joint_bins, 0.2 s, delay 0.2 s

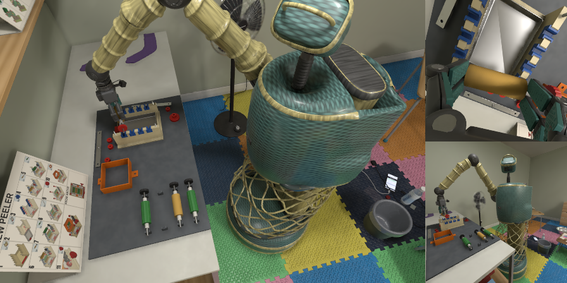R joints 145 -5 -15 103 19 -45 146, 742 -310 178, 0 1 -100, -19 98 1, 92. Torso joints 554. Base. Camera 434 568 1012, -9 -58 -81, -98 20 -4

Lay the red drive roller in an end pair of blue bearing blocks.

125 127 127 128 130 130 131 184 128 128 128 128
